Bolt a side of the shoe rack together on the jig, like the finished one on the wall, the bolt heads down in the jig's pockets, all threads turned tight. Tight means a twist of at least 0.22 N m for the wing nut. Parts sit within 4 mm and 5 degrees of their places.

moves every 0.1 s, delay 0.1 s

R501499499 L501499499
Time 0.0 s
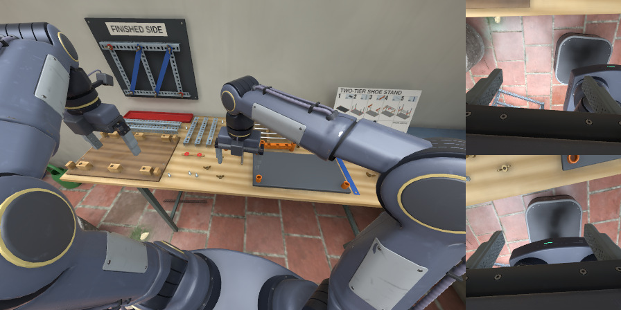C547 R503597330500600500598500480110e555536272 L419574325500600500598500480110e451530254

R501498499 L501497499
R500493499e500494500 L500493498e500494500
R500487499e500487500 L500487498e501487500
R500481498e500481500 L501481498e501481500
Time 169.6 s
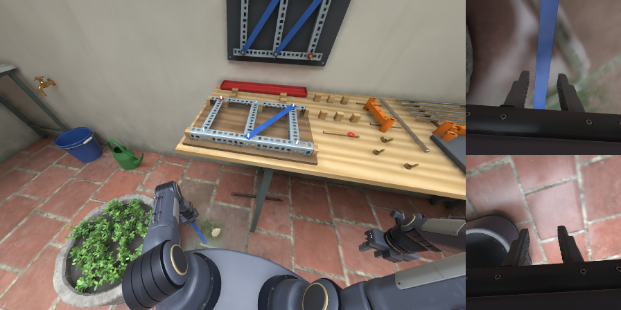C547 R623664281500600500592500460038e590540252 L427785351500600500578500562038e428649333

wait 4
L500500500
hold
L500500500
hold
hold
L500509500
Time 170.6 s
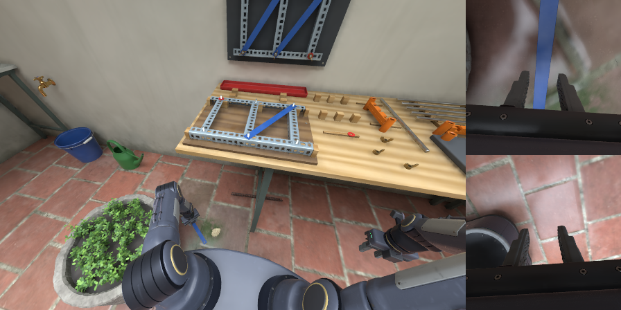C547 R623664281500600500592500460038e590540252 L427785351500600500578500562038e429650333

L500519500
L500524499
L499523500
L500518500
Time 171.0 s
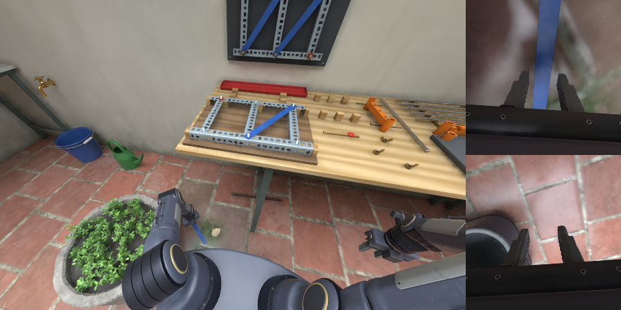C547 R623664281500600500592500460038e590540252 L427793351500600499578500562038e429658329

L500512500
L500506500
hold
L500502500500500500462
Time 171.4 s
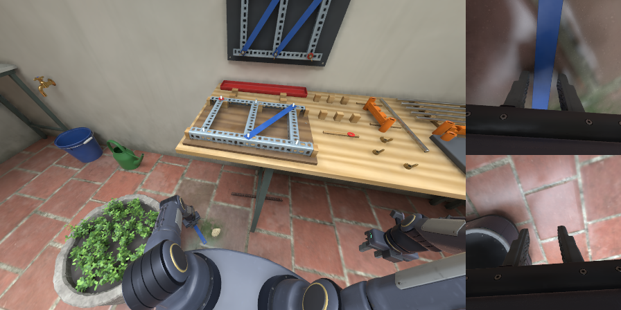C547 R623665281500600500592500460038e590540253 L427797351500600500578500562038e431665324

hold
hold
hold
hold
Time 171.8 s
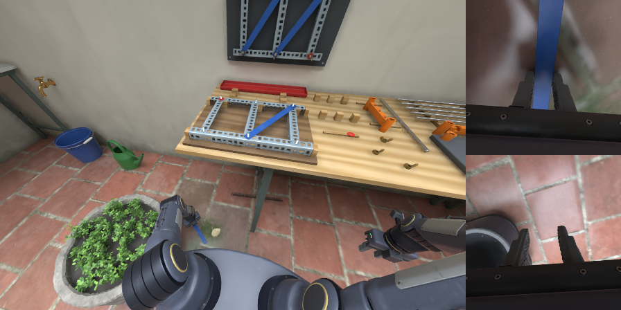C547 R623665281500600500592500460038e590540253 L427797351500600500578500562024e431665324

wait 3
L499494499
L499484499
L499472501
L499465503
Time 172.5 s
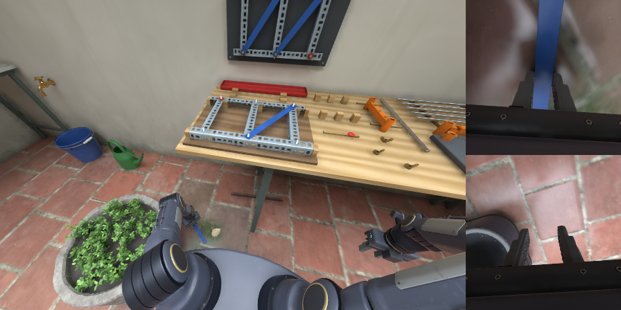C547 R623664281500600500592500460038e591540252 L427794351500600500578500562024e430661327

L493463511
L487466521
L481473531
L478480536
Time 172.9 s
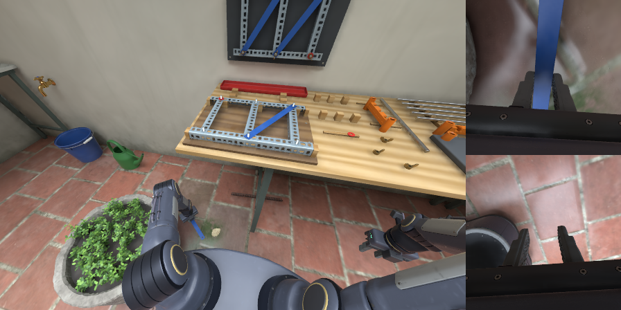C547 R623664281500600500592500460038e590540252 L425782354500600500578500562024e426646334

L478486534
L480488531
L485491524
L489492518
